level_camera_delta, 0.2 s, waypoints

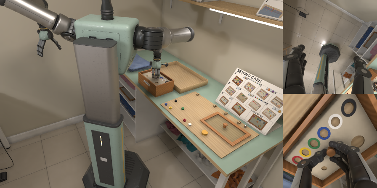R 138 812 1465, -1 100 -4, -14 -4 -99, 14, tips 0 -15 144, 23 6 143, 0 17 147, -23 5 143. L -640 547 1340, 0 100 0, 65 -1 76, 126, tips 0 76 145, 23 -74 147, 0 -74 147, -23 -74 147. Base. Camera 917, 1 56 83, 100 -2 0

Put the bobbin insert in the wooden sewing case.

R500505500500500500486t500510496i500500500m500484494r500500500 L500500500 B500500500
